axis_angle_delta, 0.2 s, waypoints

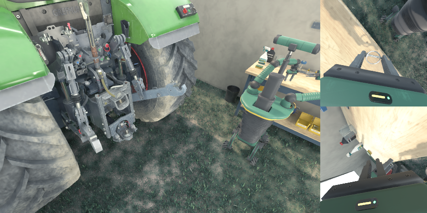R 586 -228 155, 26 88 -40, -49 -24 -84, 17. L 508 -69 48, 3 -2 -100, -60 80 -3, 56. Base. Camera -2114 -213 1249, 57 53 -63, 68 -73 0

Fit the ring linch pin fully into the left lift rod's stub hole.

right position: 0.8 2.8 0.0; rotation: 0.30 0.88 -0.36 17.7
left position: 2.2 1.3 1.5; rotation: -0.15 -0.43 -0.89 14.8; gripper: 4.6
base: 0.0 0.0 0.0
